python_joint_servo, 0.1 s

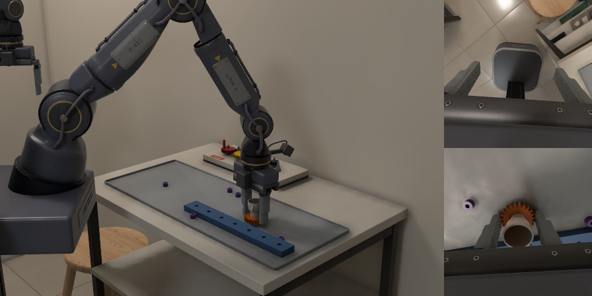R joints 86 27 -2 103 0 30 -31, 81 -607 23, 0 0 -100, -83 -56 0, 50. L joints -34 34 -6 91 -15 67 37, 445 27 242, 0 0 -100, 0 -100 0, 110. Torso joints 539. Base. Camera -1173 -499 615, 95 -2 -32, -3 -100 -1
right.servo_j([1.493, 0.480, -0.034, 1.790, -0.001, 0.522, -0.542])
right.gripper.move(0.050)
left.servo_j([-0.598, 0.585, -0.102, 1.586, -0.271, 1.162, 0.640])
left.gripper.move(0.110)
torso.move(0.539)
base.move(0.000, 0.000, 0.000)

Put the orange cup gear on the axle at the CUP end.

right.servo_j([1.481, 0.412, -0.030, 1.791, -0.018, 0.590, -0.567])
right.gripper.move(0.041)
